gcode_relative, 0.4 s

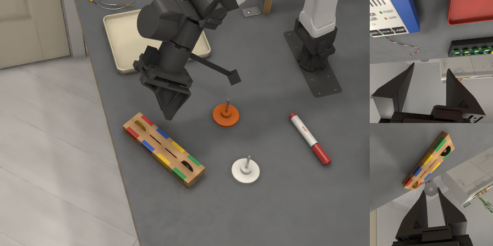R 441 -180 110, 50 32 -80, -1 93 37, 29. L 305 296 122, 67 -3 -74, 25 95 18, 75. Camera 641 468 1106, -19 -51 -84, -96 28 4

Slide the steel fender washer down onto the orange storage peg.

T1 G91 G1 X-40.7 Y-5.7 Z3.4 A7.3 B19.9 C-16.2 S27.1
